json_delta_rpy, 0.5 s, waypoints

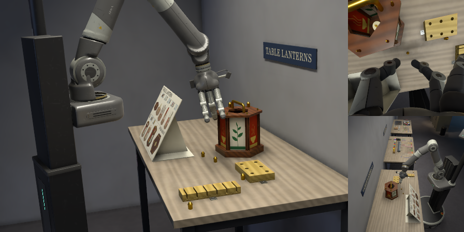R 514 -157 204, 16 -10 -98, -54 -84 0, 28, tips 0 -27 176, 30 125 157, 0 24 178, -30 124 157. Base. Camera -483 -1592 614, 48 85 -23, 86 -50 -6

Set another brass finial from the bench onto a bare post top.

{"arm": {"position": {"x": -11.3, "y": -8.8, "z": -149.6}, "rotation": {"roll": -0.4, "pitch": -0.4, "yaw": -3.0}, "thumb": {"thumb_x": 0.0, "thumb_y": 0.2, "thumb_z": 0.0}, "index": {"index_x": 0.0, "index_y": -0.4, "index_z": 0.3}, "middle": {"middle_x": 0.0, "middle_y": 0.1, "middle_z": -0.1}, "ring": {"ring_x": 0.0, "ring_y": 0.3, "ring_z": -0.3}}}
